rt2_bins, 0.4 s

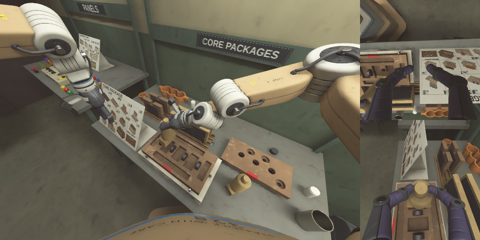R 450 27 298, 54 54 -65, 71 -71 0, 22, tips 0 -18 145, 0 21 146. L 458 265 327, 0 0 -100, 64 77 0, 24, tips 0 21 146, 0 -20 146. Base. Camera 99 -5 688, 67 -6 -74, -8 -100 0

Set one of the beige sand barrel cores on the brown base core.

0 127 132 108 128 128 142 239 128 128 128 128 128 128 128 128 128 128 128 128 207 128 128 128 128 128 128 128 128 128
